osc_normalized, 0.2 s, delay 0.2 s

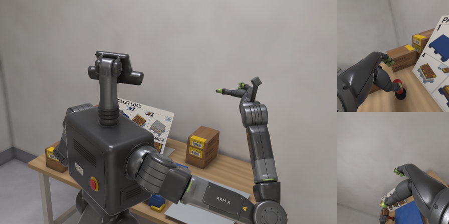R 432 -114 1392, 3 100 -3, 100 -3 -2, 96, tips 15 -12 123, 21 106 124, 4 106 125, -13 107 122, -28 104 102. L 360 702 882, 33 39 -86, 31 -90 -29, 65, tips 15 -7 124, 21 -87 126, 4 -87 125, -9 -31 85, -18 -32 68. Base. Camera -536 -869 1832, 61 68 -41, 76 -65 5

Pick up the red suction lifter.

[0.000, 0.000, 0.000, 0.000, 0.000, 0.000, -1.00, 0.000, 0.000, 0.000, 0.000, 0.000, 0.000, 0.000, 0.000, 0.000, 0.000, 0.000, 0.000, 0.000, 0.000, 0.000, 0.000, 0.002, -0.011, 0.000, 0.000, 0.000, -0.37, 0.000, 0.000, 0.000, 0.000, 0.000, 0.000, 0.000, 0.000, 0.000, 0.000, 0.000, 0.000, 0.000, 0.000, 0.000, 0.000, 0.000, 0.000]
